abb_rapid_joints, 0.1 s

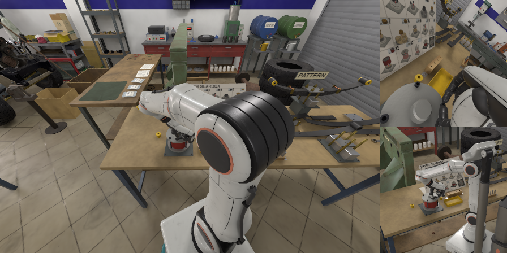R joints -10 0 117 -63 101 97, 455 -58 108, 0 0 -100, -32 -95 0, 0, tips 24 51 153, 26 83 156, 9 63 94, -14 58 84, -31 57 77. Torso joints 438. Base. Camera 16 122 650, 66 -31 -69, -42 -91 0
MoveAbsJ [-10.2,0.1,117.1,-63.1,100.7,97.4], vmax, fine, tool0;
g_MoveTo 0.4;
Set_thumb [23.6,51.4,153.0];
Set_index [25.7,83.2,156.4];
Set_middle [9.4,62.9,94.0];
Set_ring [-13.8,58.4,84.3];
Set_little [-31.2,57.1,76.8];
Set_torso [438.3];
Set_base [0.0,0.0,0.0];

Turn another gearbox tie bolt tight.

MoveAbsJ [-10.2,0.1,117.2,-63.1,100.6,97.5], vmax, fine, tool0;
g_MoveTo 3.2;
Set_thumb [23.3,50.2,153.0];
Set_index [24.7,86.1,157.4];
Set_middle [9.4,62.9,93.9];
Set_ring [-13.9,58.6,83.6];
Set_little [-30.9,57.1,76.4];
Set_base [-0.1,-0.2,0.0];
